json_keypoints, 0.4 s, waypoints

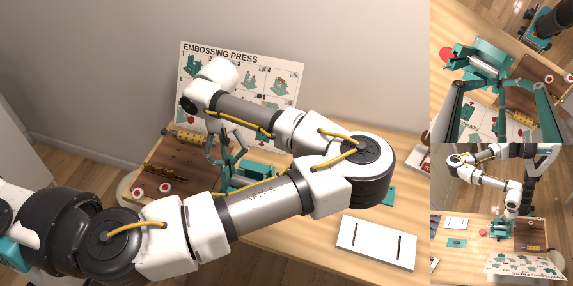R 453 -203 134, 0 0 -100, 3 100 0, 17, tips 0 -18 198, 10 8 197, -10 8 197. Base. Camera -126 -468 936, 59 30 -75, 35 -93 -9
{"arm": {"points": [453.4, -202.6, 254.2, 452.6, -220.9, 134.2, 453.8, -184.3, 134.2], "thumb": [0.0, -18.4, 198.2], "index": [9.7, 8.0, 197.4], "middle": [-10.3, 8.1, 197.4]}, "base": [0.0, 0.0, 0.000]}

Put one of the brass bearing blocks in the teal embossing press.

{"arm": {"points": [453.3, -202.6, 253.3, 452.1, -229.3, 133.3, 453.9, -176.0, 133.3], "thumb": [0.0, -20.0, 199.5], "index": [21.9, 11.6, 199.9], "middle": [-21.2, 11.0, 199.8]}, "base": [0.0, 0.1, 0.000]}
